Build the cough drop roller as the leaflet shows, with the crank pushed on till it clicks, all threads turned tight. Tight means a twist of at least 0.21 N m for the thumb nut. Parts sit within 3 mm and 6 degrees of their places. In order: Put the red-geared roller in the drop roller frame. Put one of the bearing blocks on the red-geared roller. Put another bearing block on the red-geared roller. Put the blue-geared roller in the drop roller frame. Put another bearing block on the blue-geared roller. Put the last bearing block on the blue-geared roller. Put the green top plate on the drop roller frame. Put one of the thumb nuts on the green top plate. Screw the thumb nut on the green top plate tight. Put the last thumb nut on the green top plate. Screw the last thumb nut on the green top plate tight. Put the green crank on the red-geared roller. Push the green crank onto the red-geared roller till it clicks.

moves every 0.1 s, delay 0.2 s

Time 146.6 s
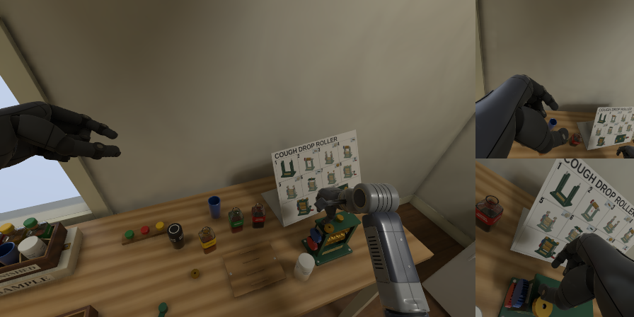C538 R566642358500600500488500599014t519528623i515571625m506543574r490540566l479539559e575628265 L449544319573557538547500412019t515477624i515430626m506456574r490460566l479461559e375575270

R496501479t497491502
R487501483t500490502
R481500494t503493501
R480500504t505497500e501498504
R487500512t506500500e506495510
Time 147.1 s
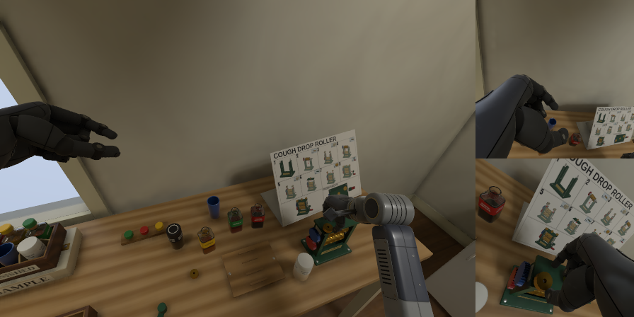C538 R565642351500600500488500599022t509520624i515571625m506543574r490540566l479539559e570631260 L448544319572557538547500412019t515477624i515430626m506456574r490460566l479461559e375575271

R496500517t506505500
R506500517t503508500
R515499513t500509499
R521499503t496509499
R523500493t492505499
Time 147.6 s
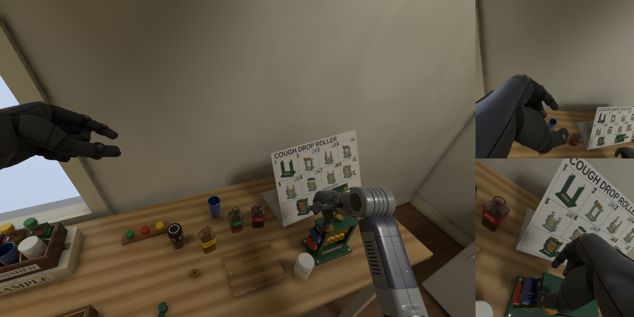C538 R562642358500600499488501599025t522518625i515571625m506543574r490540566l479539559e574628266 L449544319573557538547500412019t515477624i515430626m506456574r490460566l479461559e375575271

R517501484t491500500
R508501479t492494501
R496501479t495490502
R487501483t499487502
R481501493t503489502
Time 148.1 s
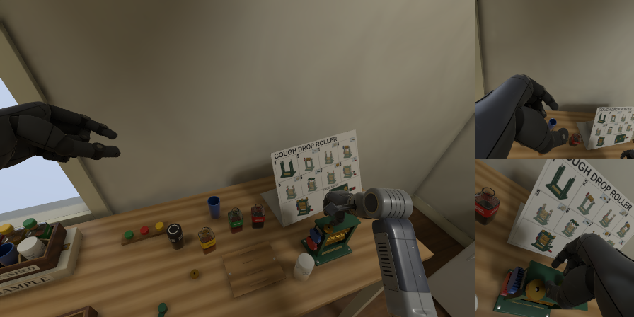C538 R568642353500600500488500599011t511531622i515571625m506543574r490540566l479539559e572630261 L448544319572557538547500412019t515477624i515430626m506456574r490460566l479461559e375575270

R479500503t506494501
R486500512t507499501
R495500517t506504500
R507500516t503506500
R515499512t500509499
